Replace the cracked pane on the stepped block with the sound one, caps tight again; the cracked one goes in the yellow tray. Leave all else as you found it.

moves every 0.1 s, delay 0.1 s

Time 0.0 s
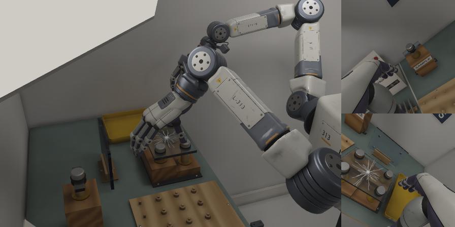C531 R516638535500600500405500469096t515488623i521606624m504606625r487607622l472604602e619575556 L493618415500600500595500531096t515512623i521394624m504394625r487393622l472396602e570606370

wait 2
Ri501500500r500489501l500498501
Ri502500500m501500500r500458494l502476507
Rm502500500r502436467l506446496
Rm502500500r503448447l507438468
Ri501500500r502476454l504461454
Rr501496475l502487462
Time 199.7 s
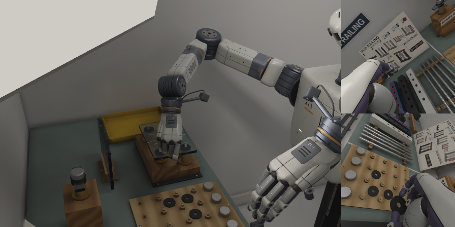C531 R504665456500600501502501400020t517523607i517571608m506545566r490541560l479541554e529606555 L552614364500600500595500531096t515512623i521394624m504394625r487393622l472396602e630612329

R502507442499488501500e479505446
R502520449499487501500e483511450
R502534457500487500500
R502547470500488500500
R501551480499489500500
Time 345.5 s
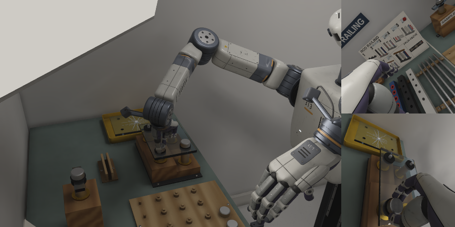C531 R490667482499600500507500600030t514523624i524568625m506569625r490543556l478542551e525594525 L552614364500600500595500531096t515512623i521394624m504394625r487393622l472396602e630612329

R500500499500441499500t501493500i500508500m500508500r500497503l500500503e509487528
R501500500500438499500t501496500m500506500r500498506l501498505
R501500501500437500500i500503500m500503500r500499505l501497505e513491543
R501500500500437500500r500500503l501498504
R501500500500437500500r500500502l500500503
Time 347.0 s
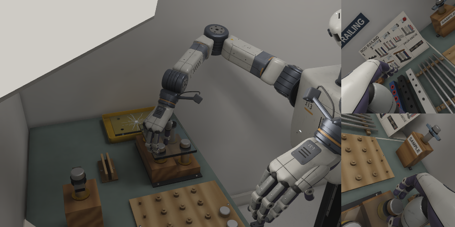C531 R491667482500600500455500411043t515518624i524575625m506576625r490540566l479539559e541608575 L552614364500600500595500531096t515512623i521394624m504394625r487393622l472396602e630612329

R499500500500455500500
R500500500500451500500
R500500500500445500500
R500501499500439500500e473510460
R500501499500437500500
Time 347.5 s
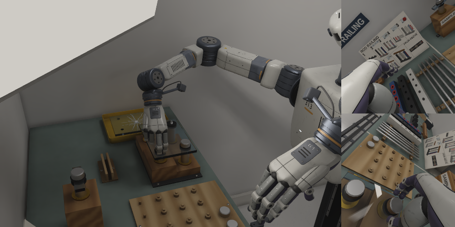C531 R491667482500600500537500407043t515518624i524575625m506576625r490540566l479539559e532616564 L552614364500600500595500531096t515512623i521394624m504394625r487393622l472396602e630612329

R500500499500436500500e473501445
R500500500500437500500
R500499500501436500500
R500500500501436501500e485496446
R500500499502436501500t500511500i500489500m500489500e491483450
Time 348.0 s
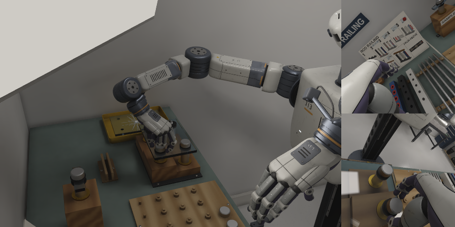C531 R491667482500600498599500485043t515518624i524575625m506576625r490540566l479539559e521617539 L552614364500600500595500531096t515512623i521394624m504394625r487393622l472396602e630613329

R500500500502436501500t500505500i500498500m500498500e497472457
R500499501502449501500t500504500i500496500m500496500e500473469
R499499502502471501500i500499500m500498500
Rt500507499i499494499m500494499r500500499
Rt501514497i499492499m500492498r500500497l500500498
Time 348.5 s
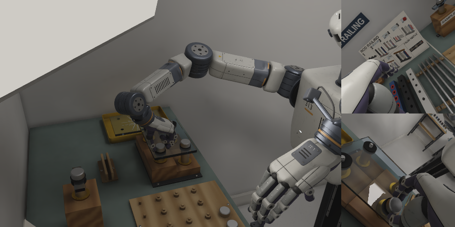C531 R491667482500600500586500550030t515523625i524569625m506569626r490540566l479539559e521608527 L552614364500600500595500531096t515512623i521394624m504394625r487393622l472396602e630613329

R500500500500500500500t502518496i499491498m500492497l501500497
R500500500500504500500r500500497
R500500500500523500500t502517496i499491498m500491497r500500497l501501498
R500500501500545500500l500500498e501504520
R500500501500559500500r500500497l500500498
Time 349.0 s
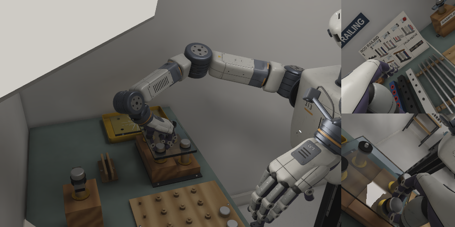C531 R491667482500600500597500525027t515525624i524567625m506567625r490540561l479540555e521609530 L552614364500600500595500530096t515512623i521394624m504394625r487393622l472396602e630612329

R500500501499563500500t502517495l500500498e508499543
R500501500499563500500r500501497l500501498
R500500500499563500500e517496554
R500500500500563500500l500501498
R500500500500564500500r499501498e526491554
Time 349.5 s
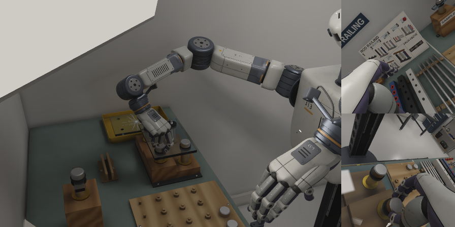C531 R490667482500600501571501430026t514526624i524567625m506567625r490541558l479541553e527608552 L552614364500600500595500531096t515512623i521394624m504394625r487393622l472396602e630612329

R500500500499563501500
R500500500499561501500e530485543
R500500500499555501500r500502499l500501499
R500500500499549500500e522474518
R500500499500544500500
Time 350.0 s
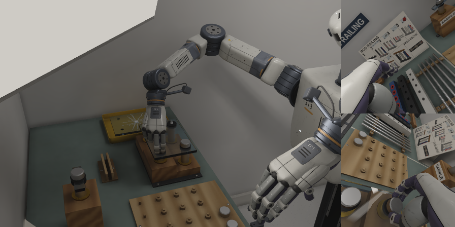C531 R490667482500600500484500401026t514526624i524567625m506567625r490543556l478542551e539601570 L552614364500600500595500531096t515512623i521394624m504394625r487393622l472396602e630612329

R500500500500539500500
R500500500500536500500e510467492
R500500500500533500500t504517495e507475491
R501500499500534500500e502486492
R501501499500536500500e497499495
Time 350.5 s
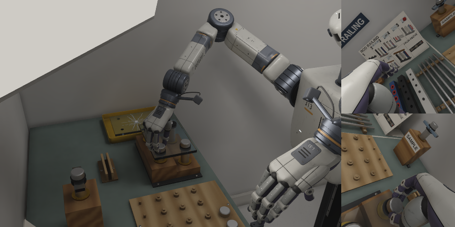C531 R491667482500600500431500427026t514526624i524567625m506567625r490543556l478542551e544588567 L552614364500600500595500531096t515512623i521394624m504394625r487393622l472396602e630613329

R500500499500538500500e491509496
R500500499500540500500e486516493
R500500499500548500500e478521485
R500500499500557500500e473515469
R500500500500562500500
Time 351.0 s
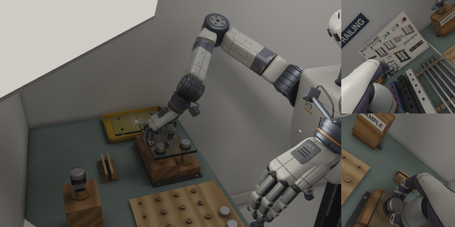C531 R491667482500600499400500502026t514525624i524566625m506567625r490543556l478542551e536594562 L552614365500600500595500531096t515512623i521394624m504394625r487393622l472396602e630612329

R500500499501563500500e476492444 L500501499
R500500499501564499500
R500500499501564499500e482497443
R500500500500564499500e487498447
R500500500500564499500
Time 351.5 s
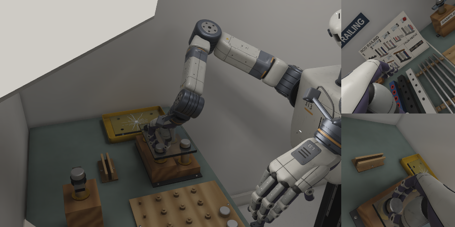C531 R491668482499600499442500582026t515525624i524566625m506567625r490543556l478542551e527592537 L552614364500600500595500531096t515512623i521394624m504394625r487393622l472396602e630613329

R500500499500564499500e490509461
R500500499500560499500t504513497i499494498m500494498e492510468
R500500499500542499500t501504499i500498499m500498499
R500500499500518499500t500499500i500501500m500501500
R500500500500484499500t500497500i500503500m500503500
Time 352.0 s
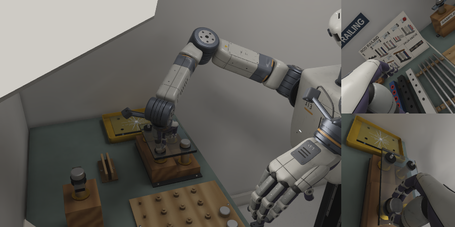C531 R490668482499600500515500599029t514524624i524567625m506569625r490543556l478542551e524595524 L552614364500600500595500531096t515512623i521394624m504394625r487393622l472396602e630612329

R500500500500457498500t501495500i500505500m500504500e506488516
R500500500500441499500t501492500i500509500m500508500r500498504l500498503
R501499500500437499500t501494500i500507500m500506500l501497505e511486534
R501500500500437500500t500498500r500498507l500499503
R501500500500437500500i499500500r500500504l501499505e515495548
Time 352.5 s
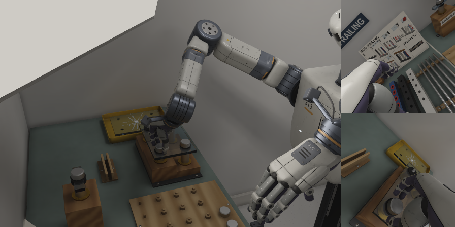C531 R490667482500600500434500575044t515517624i524576625m506576625r490541560l478540555e528590537 L552614364500600500595500531096t515512623i521394624m504394625r487393622l472396602e630612329

R501501500500438500500r500500502e515509557
R500500500500437500500r500500502l501499504
R500500500500437500500r500500502
R499499501500439500500
R499499501499444500500r500500502l500500501
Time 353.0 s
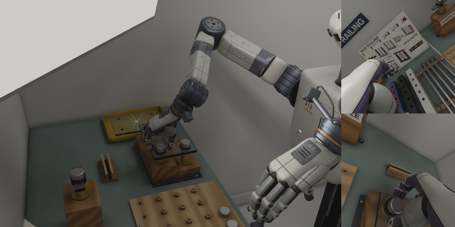C531 R491668482500600501402501482043t515518624i523575625m506576625r490541564l479539559e537597564 L552614364500600500595500531096t515512623i521394624m504394625r487393622l472396602e630612329

R499500501499450500500
R499501501499455500500r500499501e511513520
R499500500499457500500r500499501
R498499500499459500500e500522508
R499500500500459500500
